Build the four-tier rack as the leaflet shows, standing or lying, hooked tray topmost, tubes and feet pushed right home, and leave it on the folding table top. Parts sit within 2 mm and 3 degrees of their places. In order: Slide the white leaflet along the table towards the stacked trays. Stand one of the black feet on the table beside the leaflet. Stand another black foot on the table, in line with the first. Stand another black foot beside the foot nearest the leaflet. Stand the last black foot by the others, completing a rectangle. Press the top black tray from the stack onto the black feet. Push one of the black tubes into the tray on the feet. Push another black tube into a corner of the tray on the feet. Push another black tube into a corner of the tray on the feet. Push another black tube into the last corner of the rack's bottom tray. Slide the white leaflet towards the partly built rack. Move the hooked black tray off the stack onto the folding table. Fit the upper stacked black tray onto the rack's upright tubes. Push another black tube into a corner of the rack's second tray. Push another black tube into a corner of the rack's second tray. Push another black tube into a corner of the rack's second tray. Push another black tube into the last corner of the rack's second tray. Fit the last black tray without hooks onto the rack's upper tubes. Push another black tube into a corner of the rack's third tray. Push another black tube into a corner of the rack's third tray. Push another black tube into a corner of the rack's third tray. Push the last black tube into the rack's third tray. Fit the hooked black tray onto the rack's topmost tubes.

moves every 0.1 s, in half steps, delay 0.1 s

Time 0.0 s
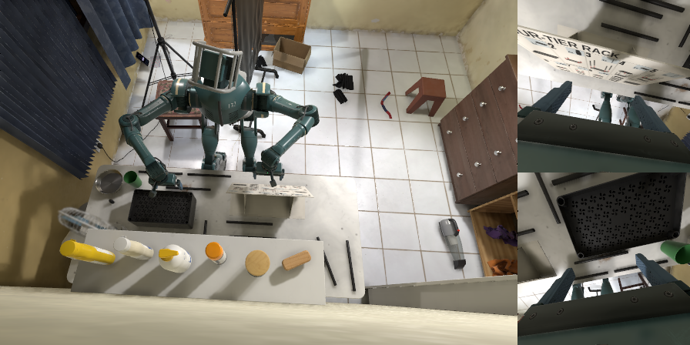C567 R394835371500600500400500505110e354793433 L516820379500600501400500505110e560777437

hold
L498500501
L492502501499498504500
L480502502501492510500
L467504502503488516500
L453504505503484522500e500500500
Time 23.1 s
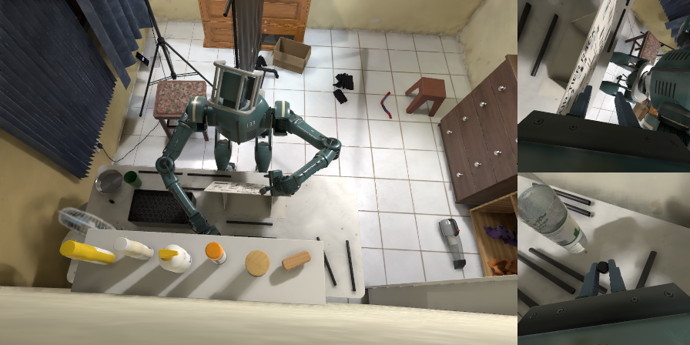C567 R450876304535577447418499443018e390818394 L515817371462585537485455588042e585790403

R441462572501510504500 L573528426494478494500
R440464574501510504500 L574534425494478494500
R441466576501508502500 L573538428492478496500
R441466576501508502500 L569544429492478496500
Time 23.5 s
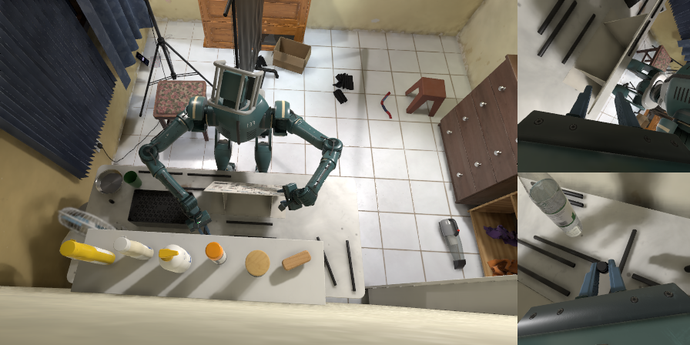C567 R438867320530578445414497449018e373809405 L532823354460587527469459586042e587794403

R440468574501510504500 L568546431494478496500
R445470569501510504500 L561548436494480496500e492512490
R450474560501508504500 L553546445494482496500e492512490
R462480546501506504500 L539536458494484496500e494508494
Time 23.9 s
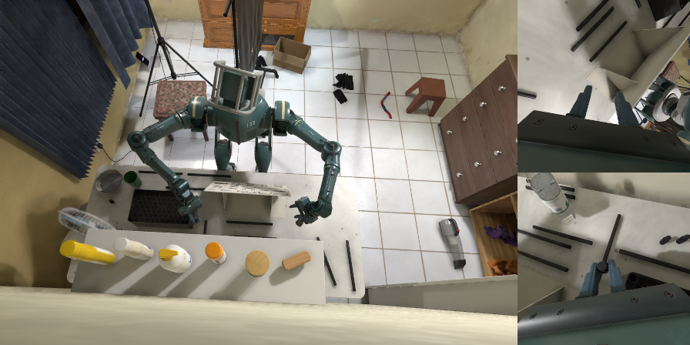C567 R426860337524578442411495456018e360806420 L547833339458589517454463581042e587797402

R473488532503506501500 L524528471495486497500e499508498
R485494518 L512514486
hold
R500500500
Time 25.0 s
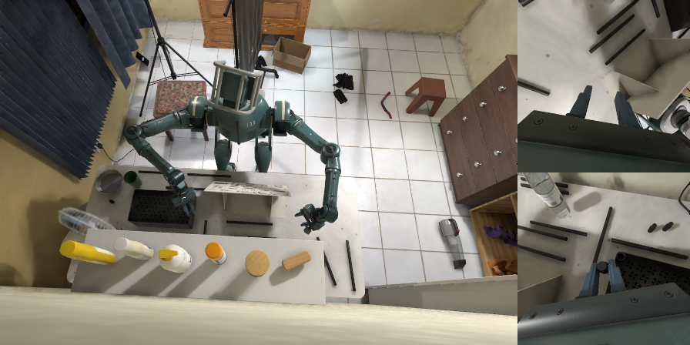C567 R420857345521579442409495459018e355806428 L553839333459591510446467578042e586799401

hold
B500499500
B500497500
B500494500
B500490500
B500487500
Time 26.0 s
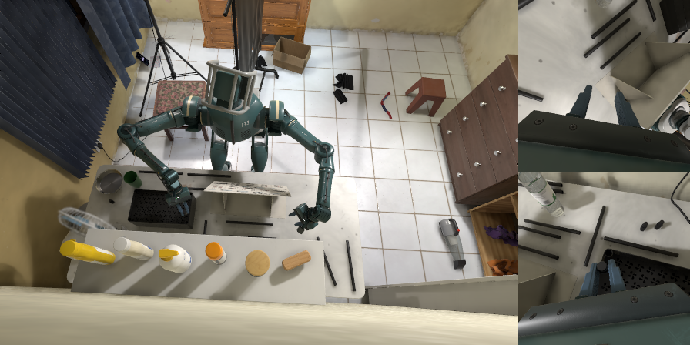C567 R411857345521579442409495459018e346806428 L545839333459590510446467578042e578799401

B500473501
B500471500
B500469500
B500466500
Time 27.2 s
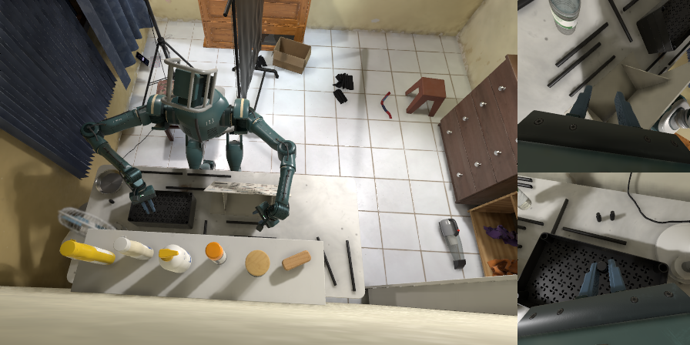C567 R368857347521579443409495459018e303806430 L501839336459590510446467577042e534799403

B499463500
B499464500
L500500500 B500465500
B501466500
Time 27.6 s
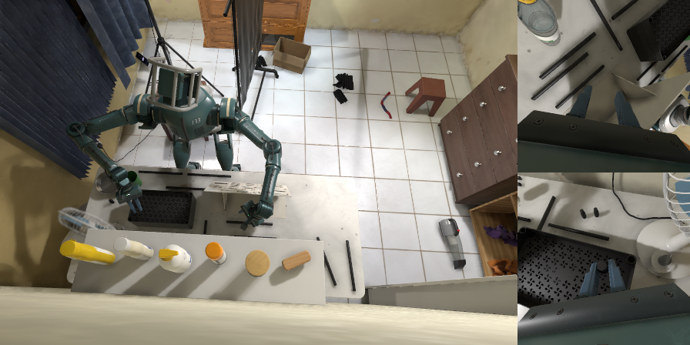C567 R351857348522579443409495459018e286806431 L485839337459591510446467577042e518799405

B500468500
B500470501
B500473501
B500475500
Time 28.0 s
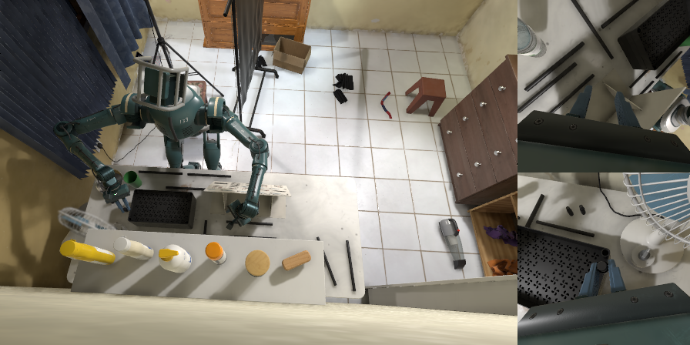C567 R337857348522579443409495459018e272806431 L470839337459591510446467577042e503799405

B500478500
B500480500
B500483500
B500486500
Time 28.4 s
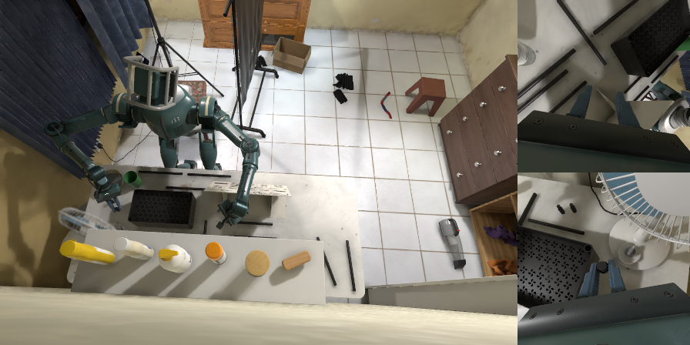C567 R327857349522579443409495458018e262806431 L460839338459591510446467577042e493799406

B500490500
B500493500
B500496500
hold
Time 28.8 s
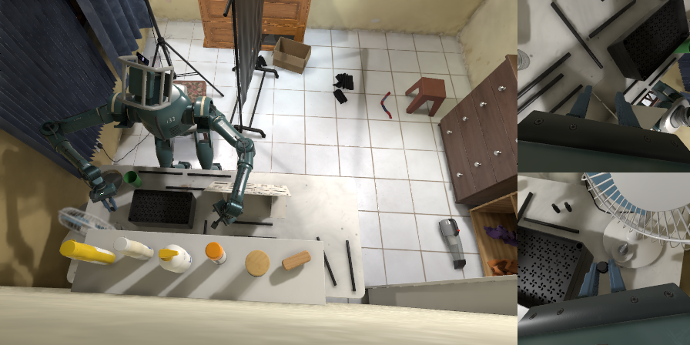C567 R322857349522579443409495458018e257806432 L455839338459591510446467577042e488799406

hold
B500499500
B500497500
B500496500
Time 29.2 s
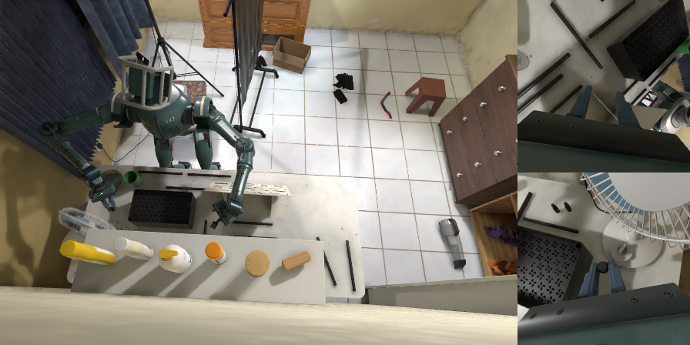C567 R322857349522579443409495458018e256806432 L455839338459590510446467577042e488799406

B500495500
B500494500
B500494500
B500493500
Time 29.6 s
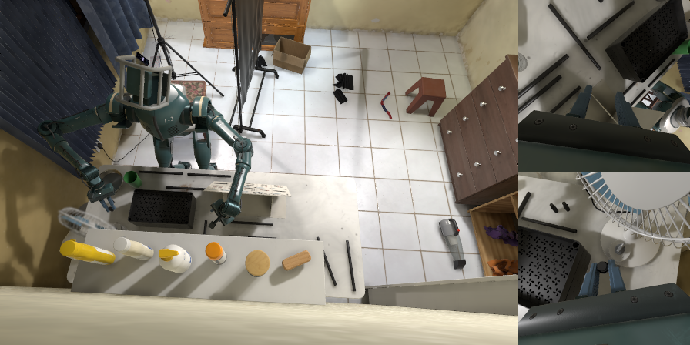C567 R320857349522579443409495458018e254806432 L453839338459590510446467577042e486799406

B500493500
B500492500
B500491500
B500491501
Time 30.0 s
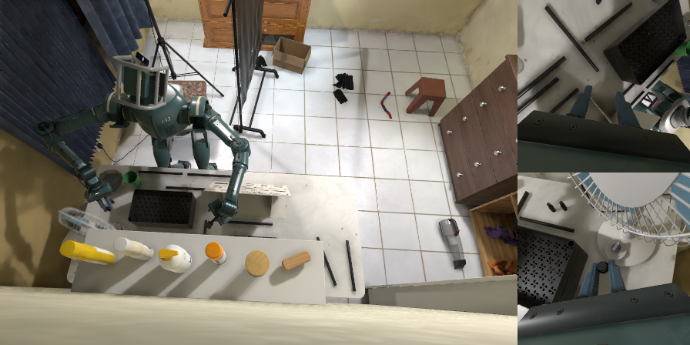C567 R316857349522579443409495458018e251806432 L450839338459591510446467577042e483799406

B500491501
B500490500
B500489500
B500489500
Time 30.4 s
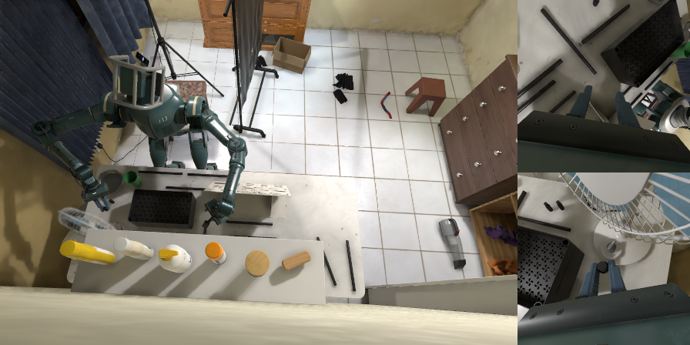C567 R313856349522579443409495458018e247806432 L446839338459590510446467577042e479799407

B500490500
B500490500
B500490500
B500489500
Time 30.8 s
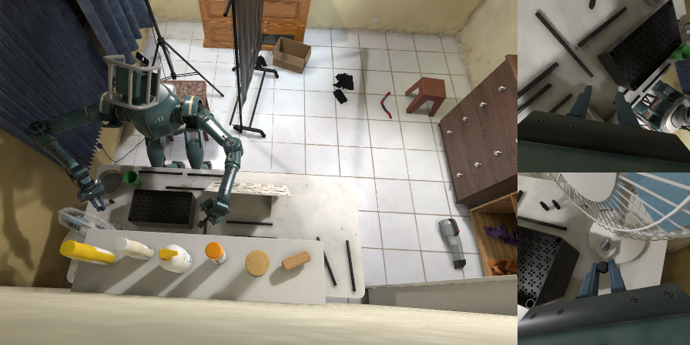C567 R308857349522579443409495458018e242806432 L441839339459590510446467577042e474799407

B500489500
B500490500
B500491500
B500491500
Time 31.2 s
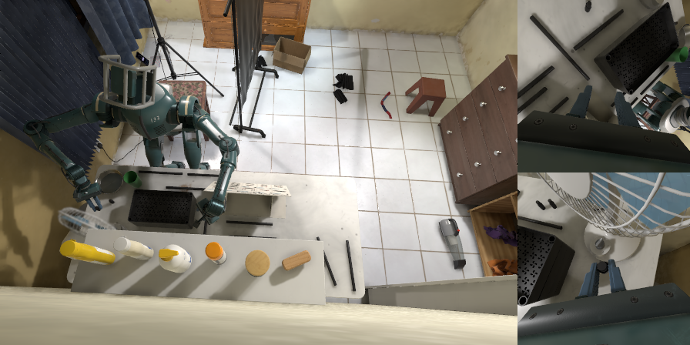C567 R303857350522579443409495458018e238806432 L436839339459591510446467577042e469799407

B500491500
B500492500
B500493500
B500493500
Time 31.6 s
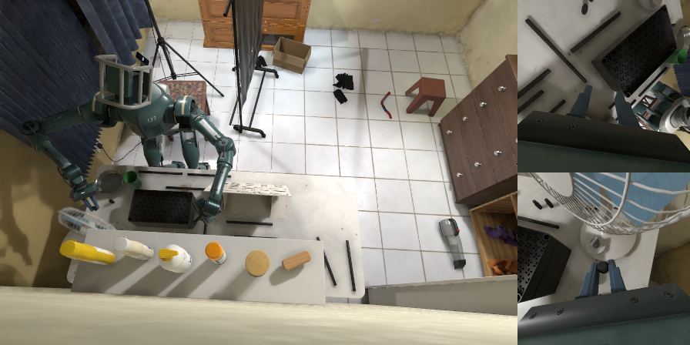C567 R299857350522579443409495458018e234806432 L433839339459591510446467577042e465799407

B500494500
B500495500
B500496500
B500496500
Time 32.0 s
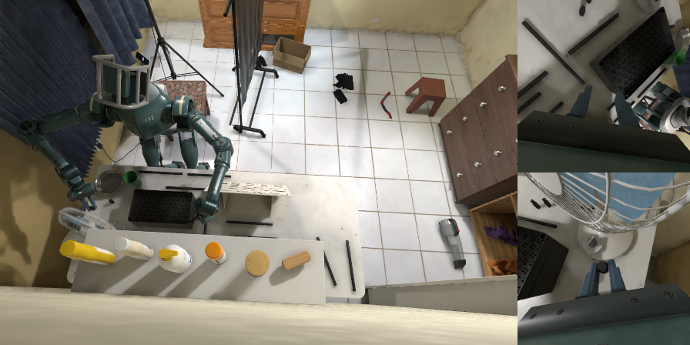C567 R297857350522579443409495458018e231806433 L430839339459591510446467577042e463799407

hold
B500498500
hold
hold
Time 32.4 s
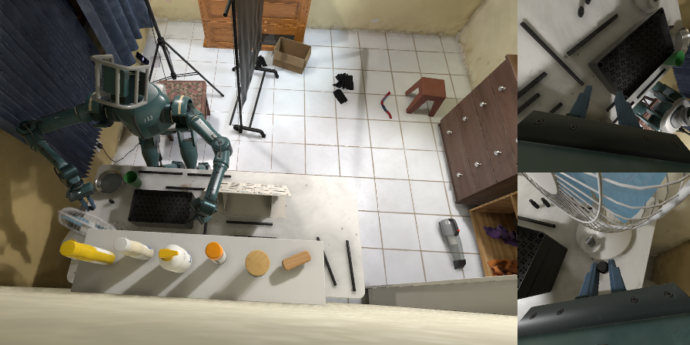C567 R295857350522579443409495458018e230806433 L429839339459591510446467577042e462799407

hold
hold
hold
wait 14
L486492475494496502500
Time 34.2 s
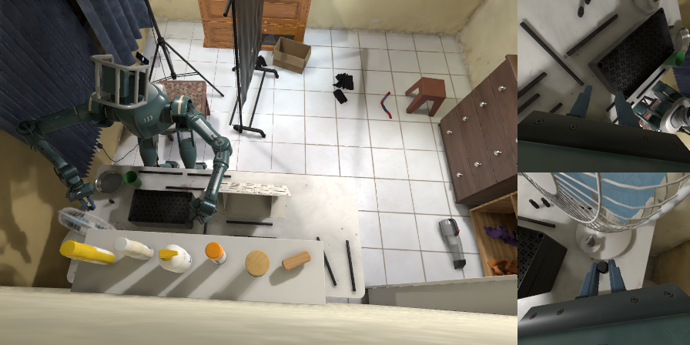C567 R295857350522579443409495458018e230806433 L429839339459591510446467577042e461799407

L468486447488492502500
L451492428484488501500
L440502419482486502500
L433516419480486502500
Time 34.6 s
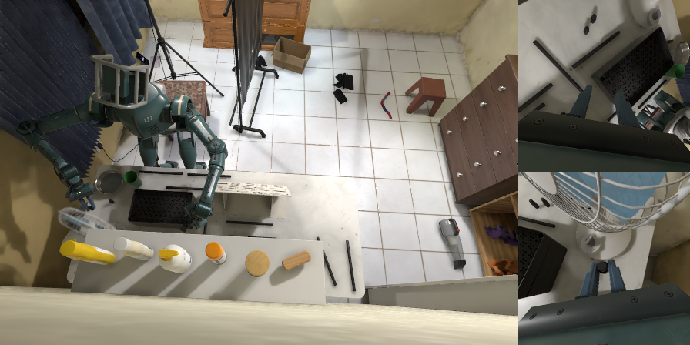C567 R295857350522579443409495458018e230806433 L422837329457590500442472576042e455799402

L431528424479488501500e450508470
L431540430479488501500
L431548436480490502500
L433558442480492504500
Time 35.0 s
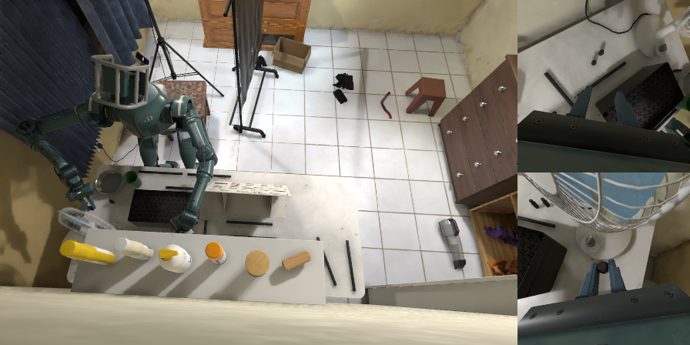C567 R295857350522579443409495458018e230806433 L407842313457589483435483574042e444801395

L433566448480492504500
L435572456482492504500
L438574464482492502500
L441578467482492504500e474540492
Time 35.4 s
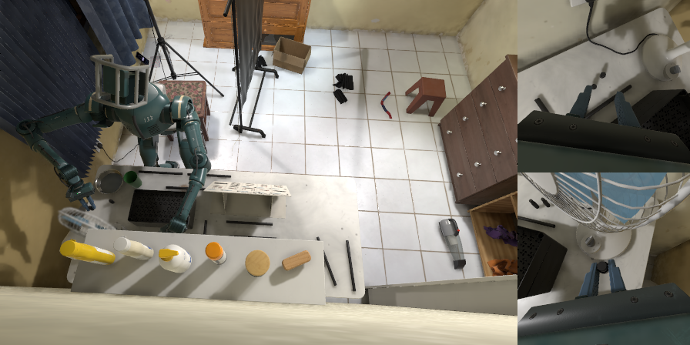C567 R295857350522579443409495458018e230806433 L393856301456584469431491572042e435810391

L443582472484494503500e468544492
L451580478486494502500e468544492
L459572484489496504500e472540499
L473554490490498503500
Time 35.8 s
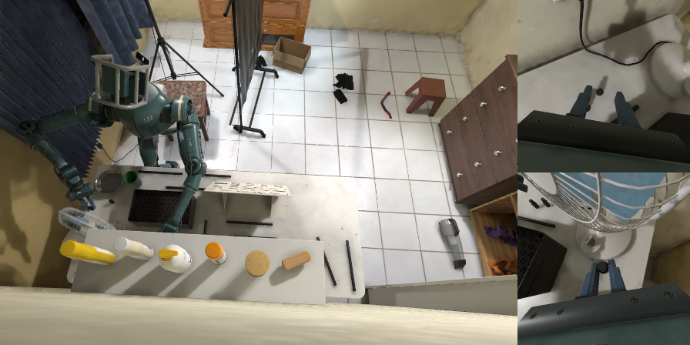C567 R295857350522579443409495458018e230806433 L380873295456579457428497569042e428819389

L484540495494498502500
L491522499
L497510499
hold
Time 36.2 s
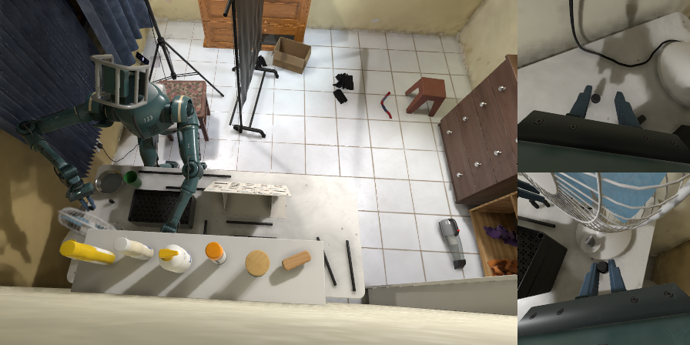C567 R295857350522579443409495458018e230806433 L376882294456576453427499568042e425825389

hold
hold
L509520495
L515540489500500500492
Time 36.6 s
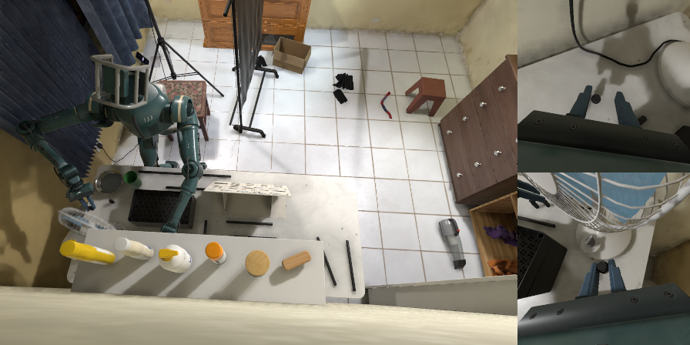C567 R295857350522579443409495458018e230806433 L376883294456576453427499568042e424825389

L510546492
L503536497500500500488
L500524500
L500514500
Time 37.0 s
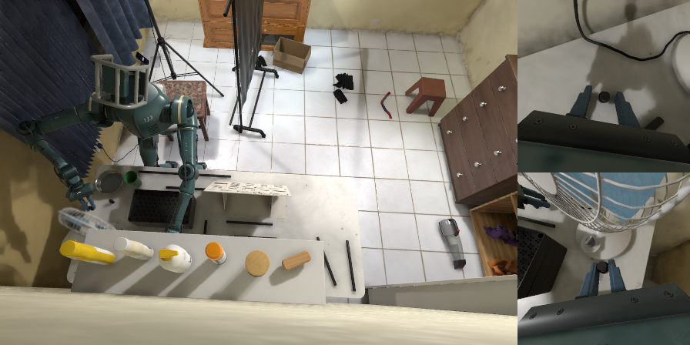C567 R295857350522579443409495458018e230806433 L378892292456577453427499568042e418831389

L500508500
hold
hold
L502498499500500500470
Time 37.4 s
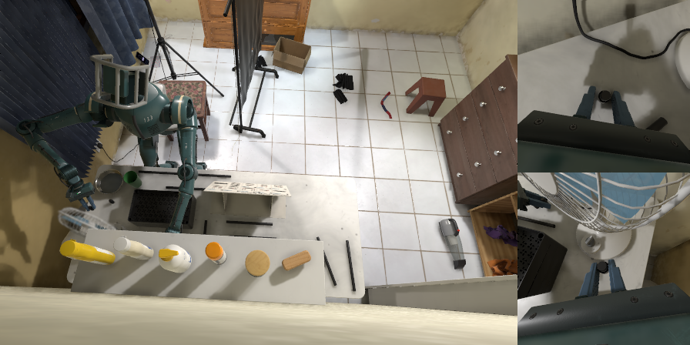C567 R295857350522579443409495458018e230806433 L378893292456577453427499568030e417833389

hold
hold
L500500500
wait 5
L502502499
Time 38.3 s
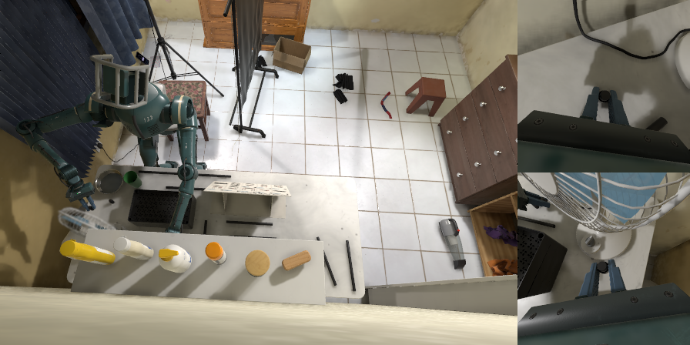C567 R295857350522579443409495458018e230806433 L378893292456576453427499568018e417833389

hold
hold
R514490510500504500500 L500468500
R530480522500510500500 L500436500
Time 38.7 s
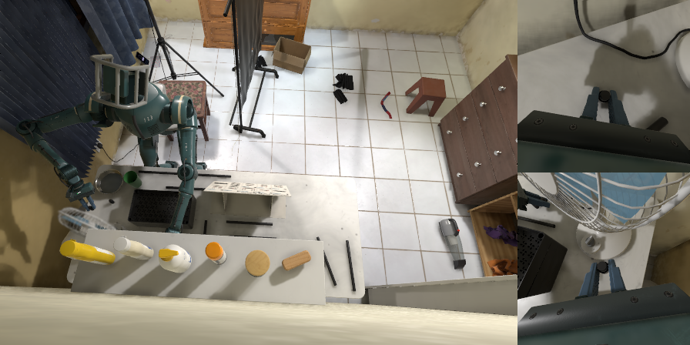C567 R296856350521579443409495459018e230806433 L378892292456577453427499568018e417833389

R544470532502512499500 L503420503
R550468536502512499500 L500420506e538440500
R553466539503512501500 L502408512e544432505
R555464541503512501500 L502398518
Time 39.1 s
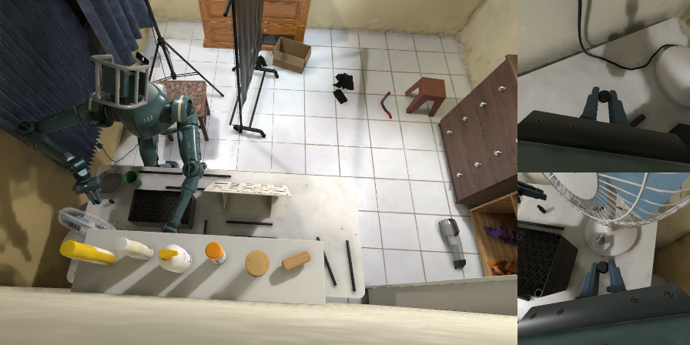C567 R306850357517579442406495467018e232803429 L378875293456576453427499568018e426822389

R555464539502512499500 L502396525
R552466538502512499500 L502398525499500498500
R550468536500510500500e541460470 L502406525
R544472532500510500500 L501416523
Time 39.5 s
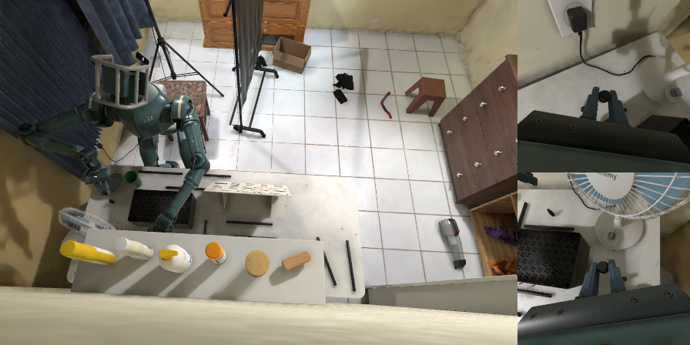C567 R318842366511580441403496476018e239796422 L379852298456576453427500568018e435808391

R533480525502508499500 L502436518e511460509
R524486515502506499500 L500454513
R513492508 L498476507
R505496503500502500500
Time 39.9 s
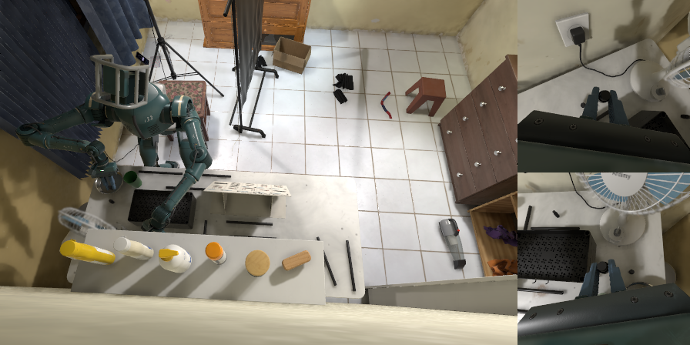C567 R324838370508580441402496481018e246790417 L379839302456576453427500568018e438799394

R500500500
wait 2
B500501500
B500502500
B499504500
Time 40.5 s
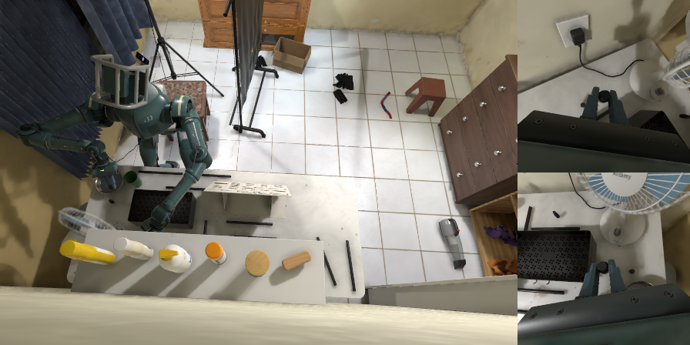C567 R325838371508580441402496482018e247789417 L379839302456576453427500568018e439799394

B499506500
B499507500
B499508500
B499510500
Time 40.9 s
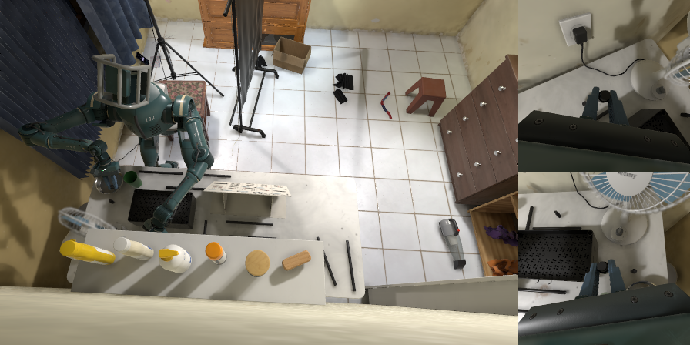C567 R327838371508580441402496482018e250789417 L381839302456576453427500568018e441799394

B499512500
B498514500
B498515500
B498516500
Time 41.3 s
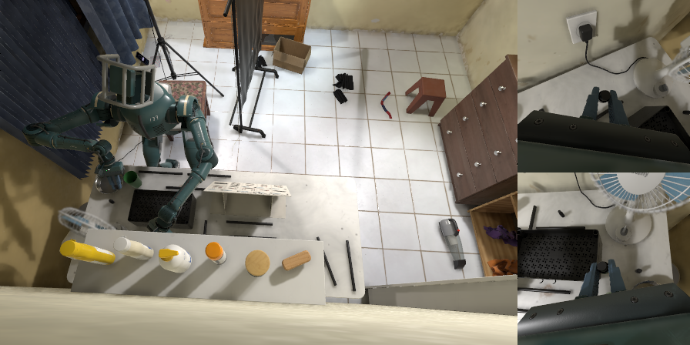C567 R332838371508580441402496482018e255789417 L386839303456577453427500568018e446799394

B498517500
B497519500
B497521500
B497522500
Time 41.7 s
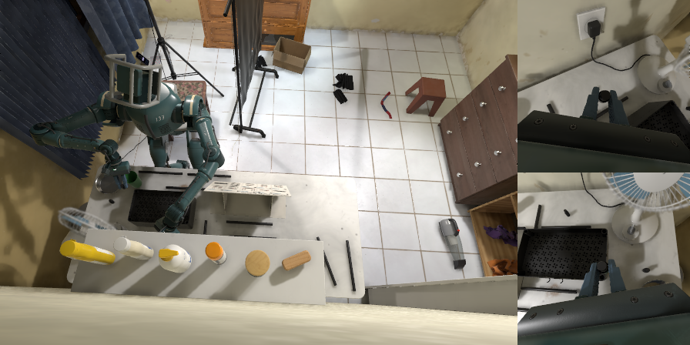C567 R340838372508580441402496482018e262789418 L394839303456577453427500568018e454799395

B497523500
B497524501
B497526501
B496527500
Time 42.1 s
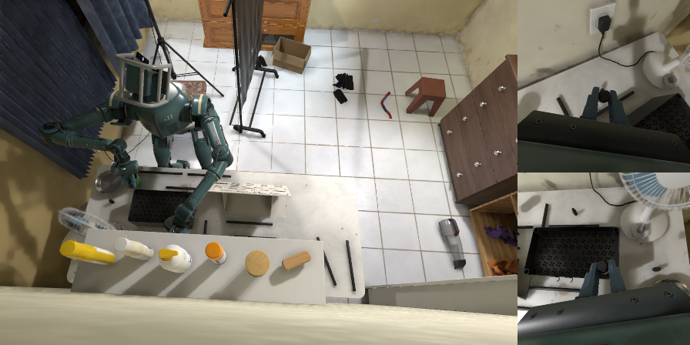C567 R350838373508580441402496482018e273789419 L404839304456577453427500568018e464799396

B496528500
B496529500
B496531500
B496532500
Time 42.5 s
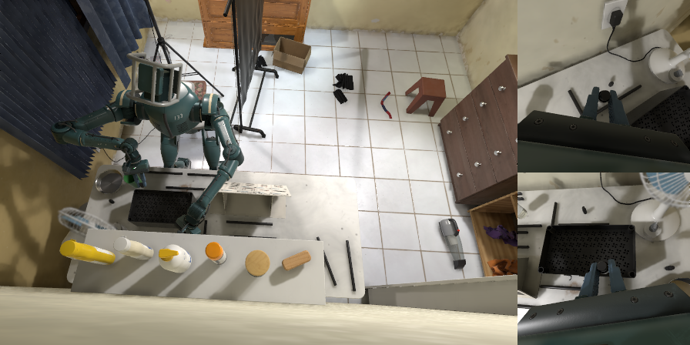C567 R363838374508580441402496482018e285789420 L417839306456576453427500568018e477799397

B496532500
B496533500
B495534500
B495535500
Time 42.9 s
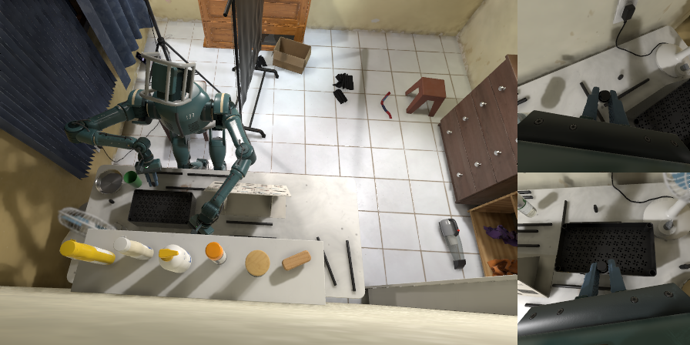C567 R377838375508580441402496482018e300789421 L431839307456576453427500568018e491799398

B495536500
B495537501
B495537501
B496537500
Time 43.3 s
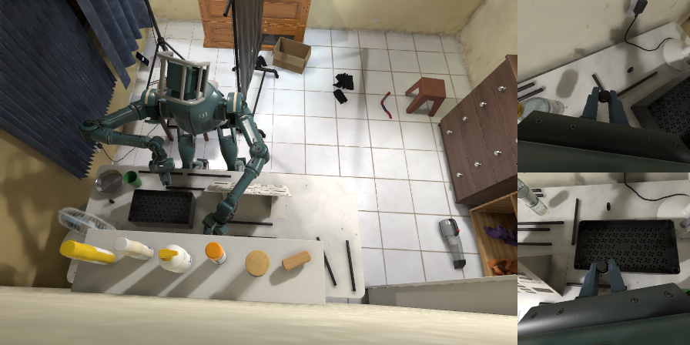C567 R393838377508580441402496482018e316789423 L448839308456577453427500568018e507799400

B495538500
B495539500
B495540500
B495539500
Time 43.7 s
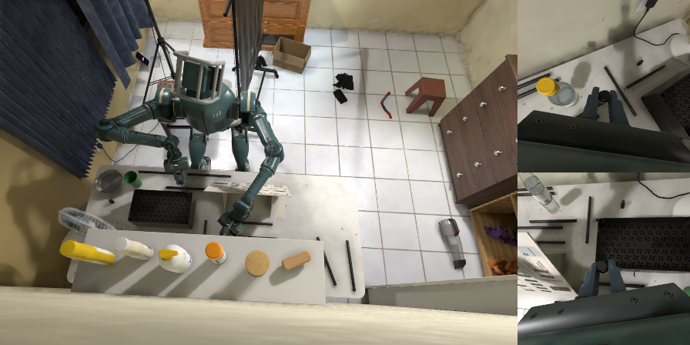C567 R410838378508580441402496481018e333789424 L465839310456577453427500568018e524799402

B495539500
B495540500
B494541500
B494540501
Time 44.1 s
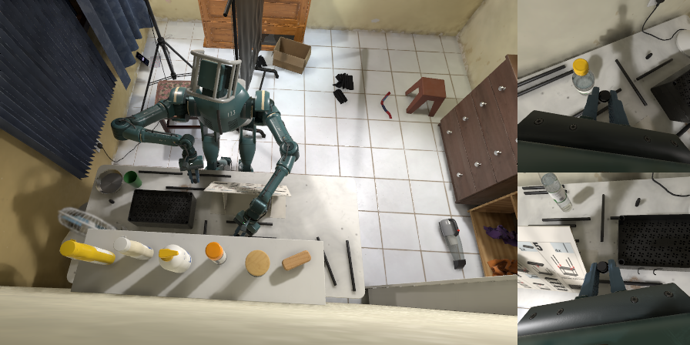C567 R428838380508580441402496482018e351789426 L482839311456577453427500568018e542799403

B495540501
B495540500
B495541500
B494541500
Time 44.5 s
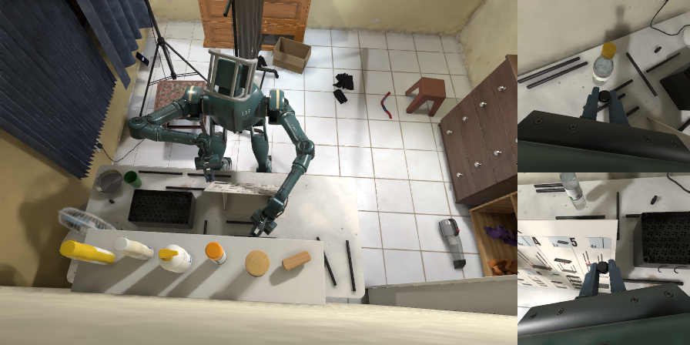C567 R446838381508580441402496481018e368789427 L501839313456576453426500568018e560799405

B495540500
B495539500
B495539500
B495539500
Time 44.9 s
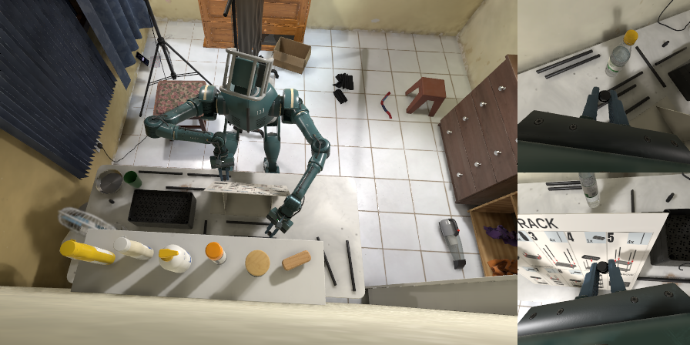C567 R464838383508580441402496481018e387789429 L519839315456576453426500568018e578799407

B495539500
B495538501
B495537501
B495537500
